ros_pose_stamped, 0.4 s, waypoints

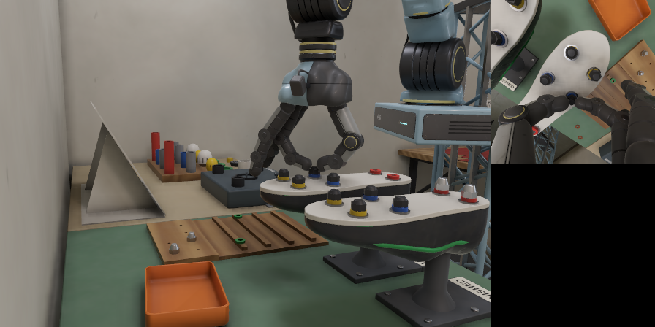R 430 461 183, -1 0 -100, 89 -46 0, 9, tips 0 -19 158, 30 94 176, 0 13 161, -30 105 172. Camera 526 1162 316, 2 -98 -18, -100 -3 1
pose: {position: {x: 0.4296, y: 0.4611, z: 0.1826}, orientation: {x: -0.855, y: -0.518, z: 0.003, w: 0.001}}
gripper: {position: 0.0087}
thumb: {thumb_x: 0.0000, thumb_y: -0.0190, thumb_z: 0.1585}
index: {index_x: 0.0303, index_y: 0.0942, index_z: 0.1763}
middle: {middle_x: 0.0000, middle_y: 0.0130, middle_z: 0.1614}
ring: {ring_x: -0.0303, ring_y: 0.1047, ring_z: 0.1723}

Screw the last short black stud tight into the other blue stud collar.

pose: {position: {x: 0.4296, y: 0.4614, z: 0.1823}, orientation: {x: -0.855, y: -0.518, z: 0.003, w: 0.001}}
gripper: {position: 0.0162}
thumb: {thumb_x: 0.0000, thumb_y: -0.0226, thumb_z: 0.1583}
index: {index_x: 0.0303, index_y: 0.1072, index_z: 0.1703}
middle: {middle_x: 0.0000, middle_y: 0.0180, middle_z: 0.1605}
ring: {ring_x: -0.0303, ring_y: 0.1127, ring_z: 0.1663}
